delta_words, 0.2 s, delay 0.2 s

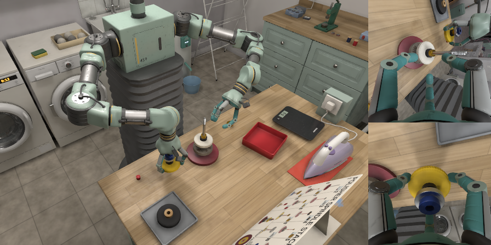R -62 840 675, 0 100 1, -100 0 5, 81, tips 0 -49 146, 42 24 147, -42 24 147. L 146 768 842, -57 64 -51, -39 -76 -52, 56, tips 0 37 146, 31 -18 147, -31 -18 147. Base. Camera 941, 0 68 73, 100 0 0

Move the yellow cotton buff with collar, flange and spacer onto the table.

R left 5 down 76 near 5 ccw 4 close 14t500516497i478487495m523487494 L right 1 away 1 tipaway 0 close 1t500500500i500500500m500500500 B500500500
